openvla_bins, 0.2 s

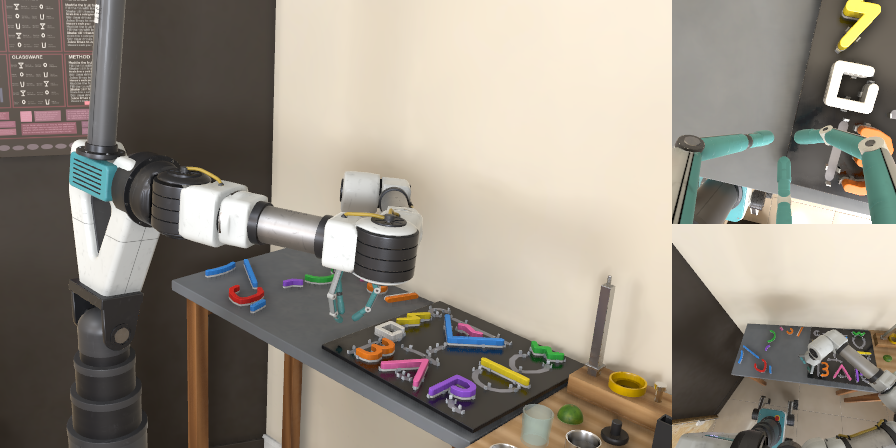R 21 196 1816, -9 90 43, 40 43 -81, 26, tips 0 -20 198, 17 10 198, -17 10 197. Base. Camera 833, 5 -94 -32

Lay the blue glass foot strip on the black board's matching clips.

98 115 161 126 123 125 54 128 128 128 128 128 128 128 128 128 128 128 128
